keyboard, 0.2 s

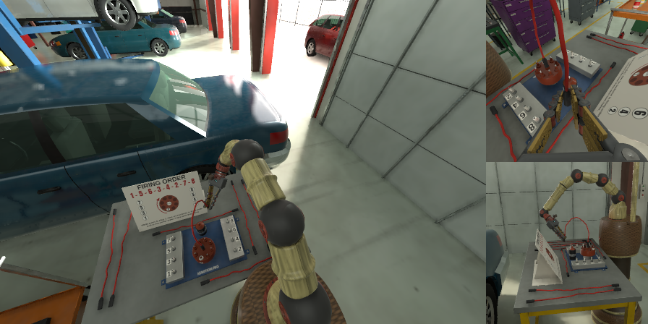R -193 842 474, -34 65 -68, -87 5 49, 17. Base. Camera 1013, 0 72 70, 100 0 0

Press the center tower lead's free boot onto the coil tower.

> a22 r16 s29 k5 q3 j4 x17
